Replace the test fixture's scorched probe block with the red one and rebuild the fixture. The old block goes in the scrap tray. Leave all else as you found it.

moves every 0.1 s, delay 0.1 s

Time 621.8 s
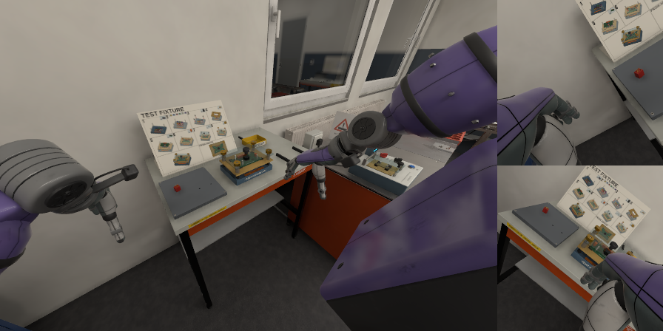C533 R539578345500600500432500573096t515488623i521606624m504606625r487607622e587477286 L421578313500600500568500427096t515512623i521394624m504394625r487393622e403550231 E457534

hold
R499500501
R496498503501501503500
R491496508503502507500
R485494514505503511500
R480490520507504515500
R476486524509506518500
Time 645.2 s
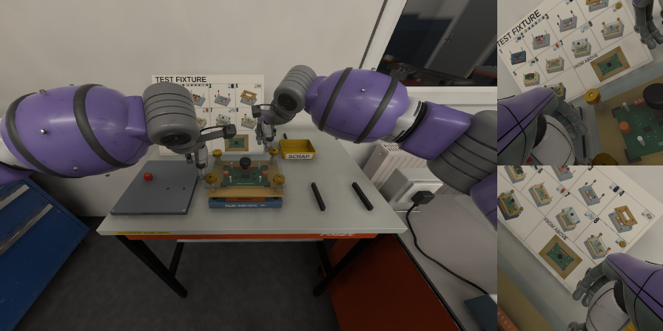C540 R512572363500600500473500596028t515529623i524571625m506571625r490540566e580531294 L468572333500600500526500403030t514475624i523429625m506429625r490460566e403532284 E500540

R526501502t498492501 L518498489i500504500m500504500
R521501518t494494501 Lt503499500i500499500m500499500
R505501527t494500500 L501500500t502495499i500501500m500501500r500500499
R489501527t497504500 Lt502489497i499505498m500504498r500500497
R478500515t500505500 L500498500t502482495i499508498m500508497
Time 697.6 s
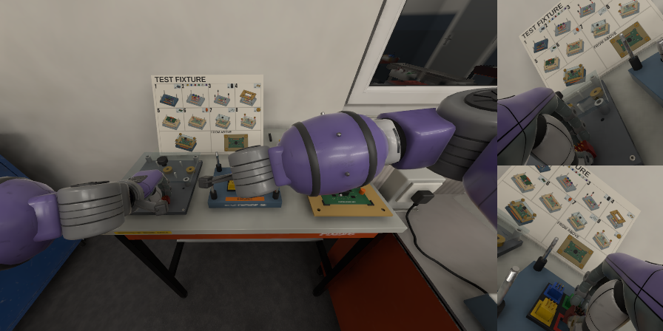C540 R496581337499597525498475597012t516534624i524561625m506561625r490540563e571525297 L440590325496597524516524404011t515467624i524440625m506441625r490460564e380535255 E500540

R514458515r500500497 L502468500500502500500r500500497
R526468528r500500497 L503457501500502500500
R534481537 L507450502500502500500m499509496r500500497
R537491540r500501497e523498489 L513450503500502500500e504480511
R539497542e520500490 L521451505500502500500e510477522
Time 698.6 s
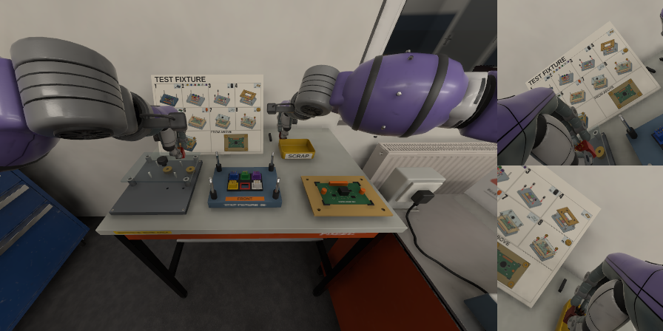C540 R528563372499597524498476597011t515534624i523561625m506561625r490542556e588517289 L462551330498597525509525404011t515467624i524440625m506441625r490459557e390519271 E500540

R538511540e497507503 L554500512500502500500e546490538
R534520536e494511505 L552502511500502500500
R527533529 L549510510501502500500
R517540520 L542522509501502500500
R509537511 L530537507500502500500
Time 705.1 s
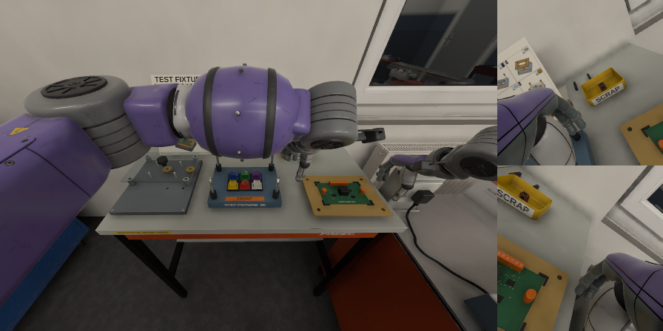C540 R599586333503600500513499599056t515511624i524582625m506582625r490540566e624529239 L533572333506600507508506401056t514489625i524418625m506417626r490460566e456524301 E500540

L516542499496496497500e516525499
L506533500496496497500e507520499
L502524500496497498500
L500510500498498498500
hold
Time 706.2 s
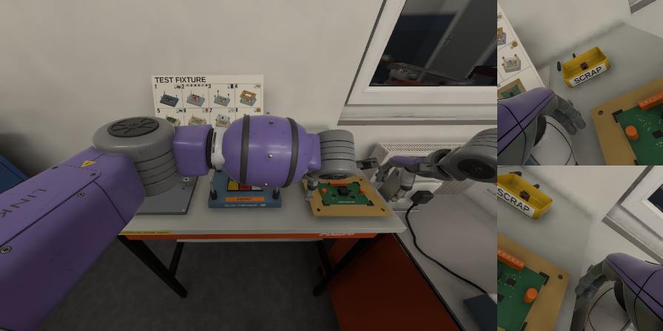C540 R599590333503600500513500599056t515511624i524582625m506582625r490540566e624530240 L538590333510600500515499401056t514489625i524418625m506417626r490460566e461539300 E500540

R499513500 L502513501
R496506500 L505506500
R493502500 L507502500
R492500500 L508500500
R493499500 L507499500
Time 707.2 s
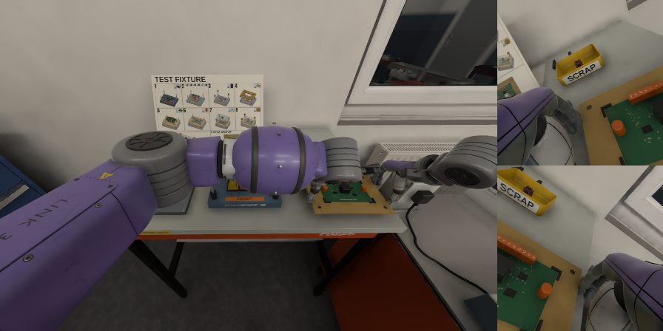C540 R597590333504600500514500599055t511512624i522582625m506582625r490540566e623530241 L541590333509600500515499401056t511488624i523417625m506417626r490460566e464539299 E500540

R489453501t508498501 L497453500t509501501i502501500e495469502
R478454503t509498500 L486454501t510501501
R465461504t509498500 L474461502
R453472506t510498500e490484526 L462472504t511501500i502501500
R446485507e488481531 L455484505t511501500
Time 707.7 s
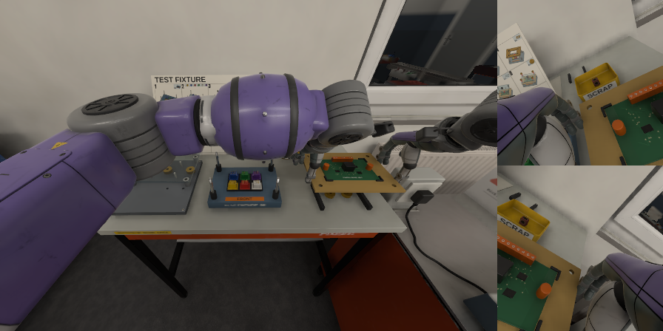C540 R590569334504600500514499599055t512512624i523583626m506582625r490540566e622526244 L534569334509600500515499401056t512488624i523417625m506417626r490460566e457527301 E500540

R444494507t511498500i502500499e485486535 L453493505t512501500i502502500
R444497506t512498500e482490537 L453497505
R442498506i502500499e478489539 L451499505t512502500
R442498507500499501500t512498500e475489539 L452498505t513501500
R442499506t513498500i502500500e470489540 L452498505
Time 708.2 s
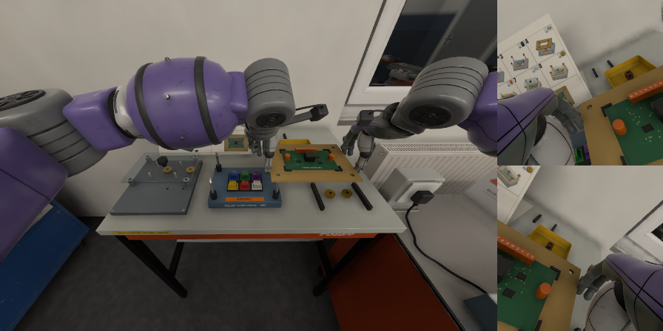C540 R561566338504600500514500599056t513512624i524582625m506582625r490540566e612518266 L504566338509600500515499401056t513489624i523418625m506417626r490460566e427526297 E500540

R441499506e467489539 L452498505t513501500
R443499506500499500500t513498500e464489537 L453499505t514501500
R443499506t514498501e462491535 L454499505i502501499
R449501505i502500501e464495530 L460501504500499499500
R455505504e468498525 L466505503i502501500e476509483
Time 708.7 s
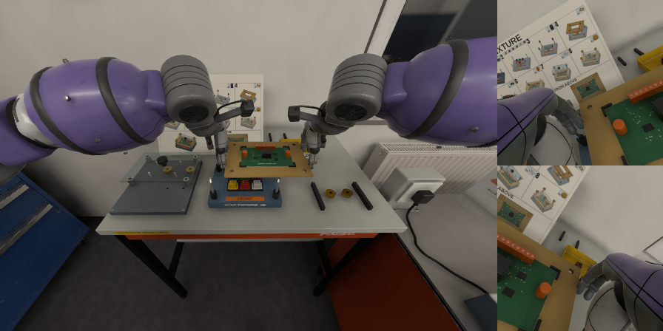C540 R533566342504600499513500599056t513512624i524582625m506582625r490540566e594513283 L477566341509600500515499401056t514489624i524418625m506417626r490460566e405528286 E500540

R470508503t514498500i501500501 L481508502t514501500
R481509501t515497499i501500500 L493510501t515501500
R490506500 L502506500
L505501499
Rt515498500
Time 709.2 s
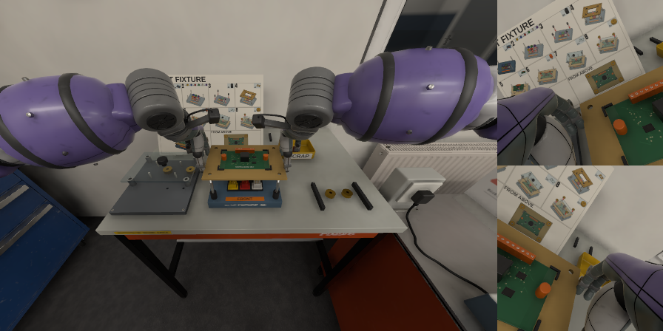C540 R524570343505600499513500599056t514511624i524582626m506583625r490540566e589515288 L467570342509600500516499401056t514489624i524418625m506417626r490460566e400531282 E500540

Ri501500499 Lt516501500
Rt516498500 L506499499i501501500
R494500499i500501500 L506501498
R494502499 L506503498
R494503500 L506503498t516501500
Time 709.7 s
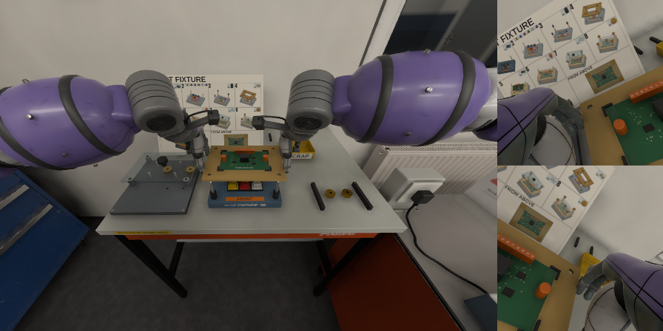C540 R524571343504600499512500599056t514511624i524582625m506582625r490540566e589515288 L467570342509600500516499401056t514489624i524418625m506417626r490460566e400531282 E500540

R495503500501500501500 L506503499t517501500
R495503499 L506503499
R494502499t517499499 L506503499
Li500501500
L506500499
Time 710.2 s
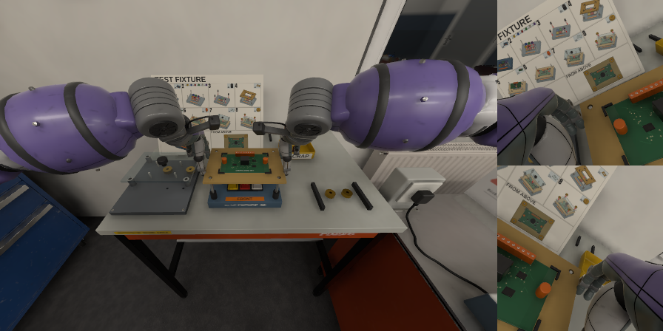C540 R524573343504600500512499599056t514511624i524582626m506582625r490540566e589516288 L467572342509600500515499401056t515489625i524418625m506417626r490460566e400533282 E500540

hold
Rt518498500
R494499499 Lt517501499
R494501499 L506501499
R494503499 L506503499
R494503499 L506504499
R494503499 L506504499
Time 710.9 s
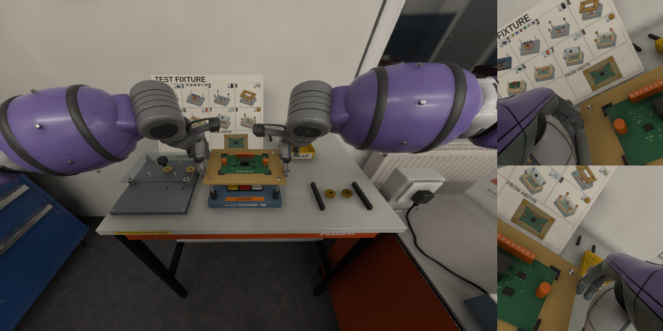C540 R524574343504600500512499599056t514511624i524582626m506582625r490540566e589517288 L467574342509600500515499401056t515489624i524418625m506417626r490460566e399533282 E500540

R494502499t518499499i501501499 L506503499
R494502499 L506503499
Rt519498499
hold
hold
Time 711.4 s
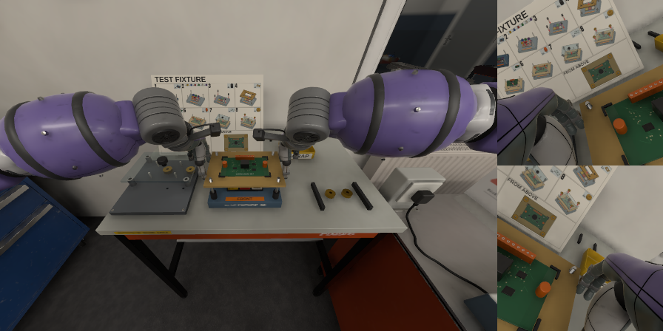C540 R525576342504600500512499599056t515512624i524583625m506583625r490540566e589518288 L467576342509600500515499401056t515489624i524418625m506417626r490460566e399534282 E500540

R493502499500501501500 L505502500500500499500
R493507499500502501500i501500501 L505507500i501501501
R493511499 L506512500500500499500
R494513499e494503504 L506514499
R494514499 L506514499
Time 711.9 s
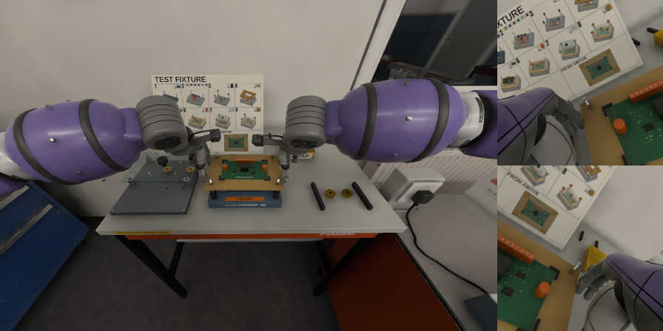C540 R524580342504600500513500599056t515511624i524583626m506582625r490540566e589520289 L467580342509600500514498401056t515488624i524417626m506417626r490460566e399536281 E500540

R493512499t517498499 L506512499
R493509499t517498500i500499500 L506509499i500502499
R494505500 L506506499
R494502499 Lt516501500
Rt517499500
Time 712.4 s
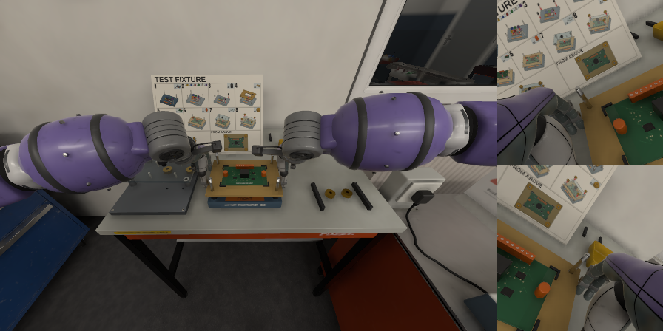C540 R524585342504600500513499599057t515511625i524582626m506582625r490540566e588522289 L467585342509600500514499401056t515489624i524418625m506417626r490460566e399539281 E500540

Ri500501500 L506500499
Rt516499499 Le503497503
Li501501500
Rt516499499
R495501500500500500500t516499500 L505500499500501499500
R501501499500494497500 L499500499500506499500
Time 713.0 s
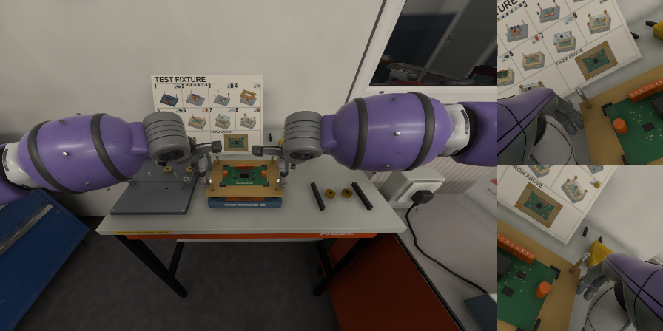C540 R524585342504600500513499599056t515511624i524582626m506582625r490540566e588522289 L467585342509600500514499401056t515489624i524418625m506417626r490460566e399538281 E500540

R507501499501488493500t515497500i500502500m500502500 L492500499500512499500t515503500i500498500m500498500
R509500499501485491500 L490499499500515499500
R509499499501486491500 L490496500500514500500t506503500
R512499498501492496500t495499500 L493491501500505501500t495501500
R516500497500499502500t488500500e515498489 L495486502500495502500t488500500i500499500
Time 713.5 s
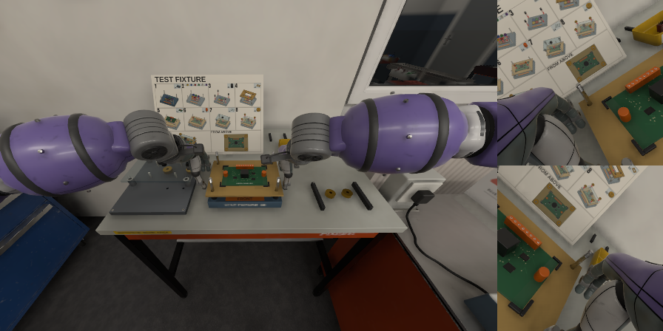C540 R528585342515599503492498600061t529509624i524584626m506584625r490540566e591521287 L463585342510600498494498400060t529491624i524416625m506416626r490460566e394537276 E500540

R527500495499502504500t487501500 L490480505500491502500t488499500e502488503
R536499493499503505500t492503500i500498500m500497500 L480476509500490502500t492498500i500503500m500503500
R543500492499503505500t496508500i500492500m500492500 L469478514500490502500t496493500i500505500m500505500
R546502491499503505500t499502500i500499500m500499500 L462486518500490503500t498490500i500505500m500505500
R545502492499503504500t500509500i500496500m500497500r500500499 L457492521500490503500t499496500i500505500m500506500
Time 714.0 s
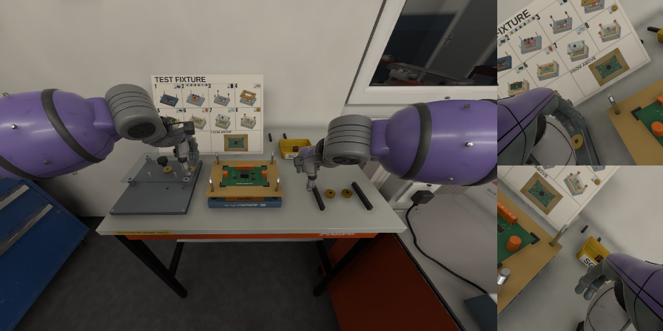C540 R546585339508600502494499600052t515513624i524580626m506579625r490540566e608523271 L452574347506600499509498400053t515488625i524420625m506419626r490460566e392532275 E500540

R539503493499502504500t500501500i500498500m500498500r500499500 L458497521500490502500t500497500i500505500m500505500
R529505494499502505500t500504500i500495500m500495500r500499500 L459499520500490502500t500497499i500502500m500503499e497496497
R519506496499503504500t499504500i500495500m500495500r500500501e510501484 L464500517500490503500t501486498i499506499m500506498r500500498
R509504499499502502500t500503500i500498500m500499500r500501500e503497494 L474500512501490503500t500500499i500501500m500501500r499500500
Rt501515498i499492499m500494499r500501498e501498498 L483500508501490503500t500492499i500506499m500505499r500500499
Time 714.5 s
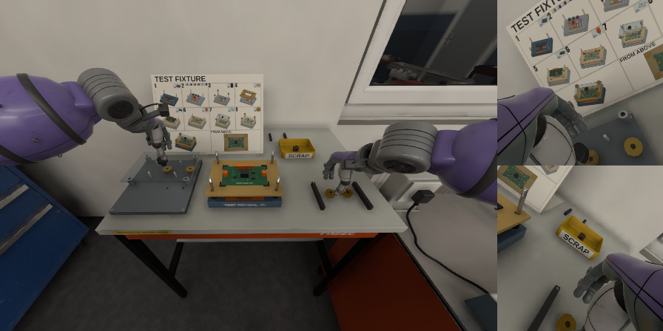C540 R561587336501600500499500600042t515519624i524575626m506575625r490540566e616524260 L432572356502600499527499404035t515476624i523426625m506427624r490460565e391530273 E500540

Rt500501500i500498500m500498500r500500499 L492500504500494502500t499505501i500498501m500498501r500500501
Rt500507498i500495499m500496499 L498500502
Rt499494501i501502500m500501501r500500501
hold
L500501500
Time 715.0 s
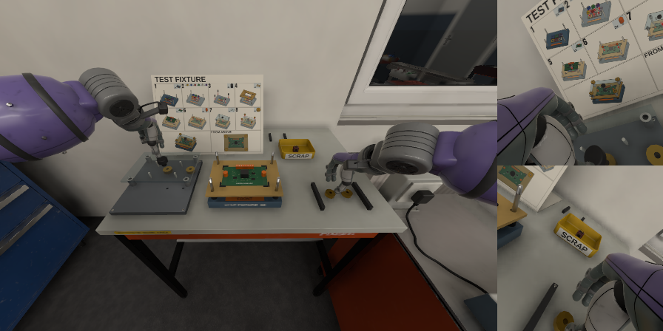C540 R562587336500600500499500600031t515526623i524570625m506572624r490540565e616525260 L428572358500600500535500406039t514480624i523425626m506425625r490460566e392530274 E500540

Rt500498500 L500509500
L500517500t501497500i500504500m500503500
L500521500t501494500i500506500m500505500
L500520499i500506500m500505500
L500513499t500495500i500507500m500505500
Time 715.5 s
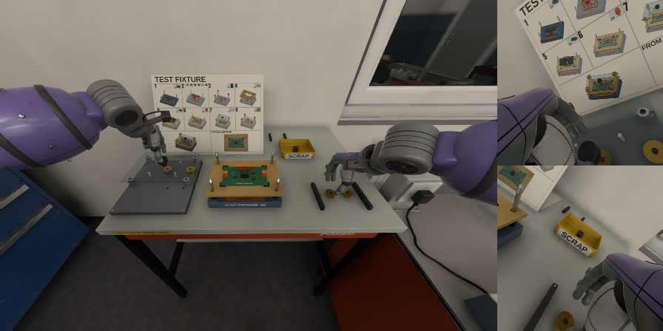C540 R562587336500600500499500600037t515520624i524573625m506573625r490540566e616525260 L428579358500600500534500406032t515477624i523429626m506429625r490460566e392533274 E500540

Lt500496500i500507500m500505500
Lt500499500i500507500m500505500
Lt500496499i500504499m500502499
Lt501483495i499509497m500507497r500500498
L500500500t503472490i498513495m499511495r500500497
Lt503469488i498515494m499513494
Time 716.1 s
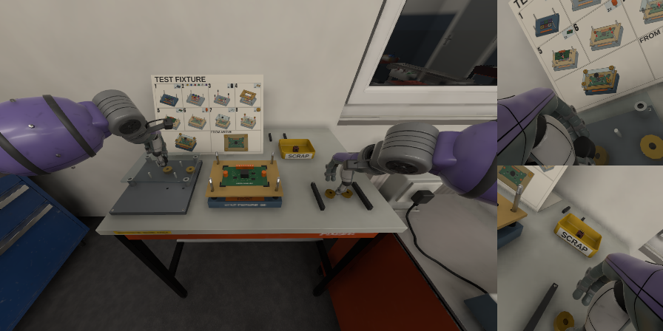C540 R562587336500600500499500600037t515520624i524573625m506573625r490540566e616525260 L428581358500600500534500406024t515474624i524435626m506433625r490460566e391534274 E500540

Lt503469488i498516494m499514494r500500497
Lt503470489r500500497
L500496500
L500490500r500500497
L501481500
